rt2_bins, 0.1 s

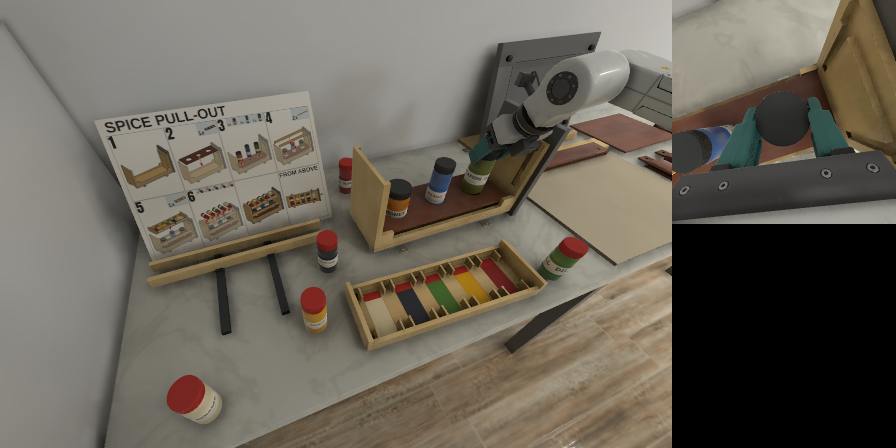R 916 -343 162, 51 -9 -85, -16 -99 1, 49. Base. Head -20 46. Camera 518 167 501, 65 -24 -72, -34 -94 0

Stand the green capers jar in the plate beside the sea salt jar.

0 129 128 124 128 128 128 149 128 128 128 128 128
